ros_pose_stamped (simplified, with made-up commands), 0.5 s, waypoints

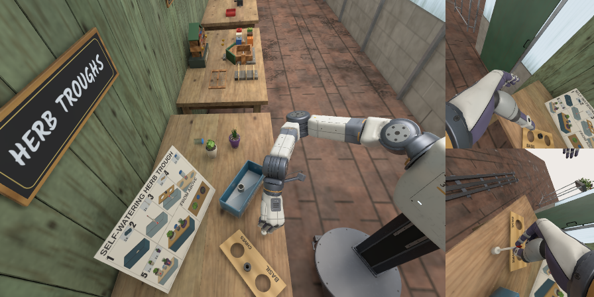R 527 -229 108, 30 -5 -95, 26 96 3, 0, tips 15 37 125, 16 55 126, 6 43 74, -10 40 66, -21 39 59. L 559 158 314, 51 -77 -39, -80 -59 11, 96, tips 15 12 123, 21 -106 124, 4 -106 125, -13 -107 122, -28 -104 102. Camera 724 -16 859, -20 -62 -76, -91 40 -8
right_pose: {position: {x: 0.5271, y: -0.2295, z: 0.1076}, orientation: {x: 0.134, y: 0.979, z: -0.006, w: 0.156}}
right_gripper: {position: 0.0000}
right_thumb: {thumb_x: 0.0148, thumb_y: 0.0373, thumb_z: 0.1247}
right_index: {index_x: 0.0162, index_y: 0.0552, index_z: 0.1259}
right_middle: {middle_x: 0.0065, middle_y: 0.0434, middle_z: 0.0741}
right_ring: {ring_x: -0.0095, ring_y: 0.0404, ring_z: 0.0661}
right_little: {little_x: -0.0212, little_y: 0.0395, little_z: 0.0591}
left_pose: {position: {x: 0.5586, y: 0.1580, z: 0.3139}, orientation: {x: 0.756, y: -0.349, z: 0.471, w: 0.291}}
left_gripper: {position: 0.0960}
left_thumb: {thumb_x: 0.0150, thumb_y: 0.0120, thumb_z: 0.1231}
left_index: {index_x: 0.0211, index_y: -0.1056, index_z: 0.1242}
left_middle: {middle_x: 0.0040, middle_y: -0.1062, middle_z: 0.1253}
left_ring: {ring_x: -0.0126, ring_y: -0.1069, ring_z: 0.1215}
left_little: {little_x: -0.0282, little_y: -0.1044, little_z: 0.1022}

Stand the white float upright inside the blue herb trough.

right_pose: {position: {x: 0.5250, y: -0.2849, z: 0.1749}, orientation: {x: 0.163, y: 0.974, z: -0.011, w: 0.156}}
right_thumb: {thumb_x: 0.0159, thumb_y: 0.0453, thumb_z: 0.1225}
right_index: {index_x: 0.0174, index_y: 0.0484, index_z: 0.1237}
right_middle: {middle_x: 0.0065, middle_y: 0.0435, middle_z: 0.0689}
right_ring: {ring_x: -0.0095, ring_y: 0.0404, ring_z: 0.0611}
right_little: {little_x: -0.0214, little_y: 0.0401, little_z: 0.0546}
left_pose: {position: {x: 0.5586, y: 0.1581, z: 0.3139}, orientation: {x: 0.756, y: -0.349, z: 0.472, w: 0.290}}
